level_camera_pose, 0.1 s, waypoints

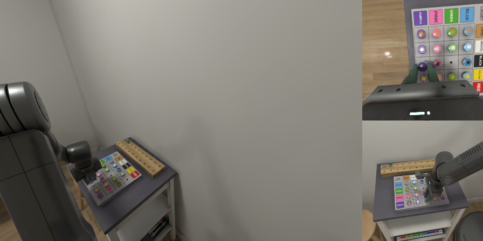R -448 615 496, -19 97 17, 66 0 75, 25. Camera 685, 0 49 87, 100 0 0
R388654374481597517566500575025

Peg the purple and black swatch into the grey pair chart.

R388656374482597516566500575000
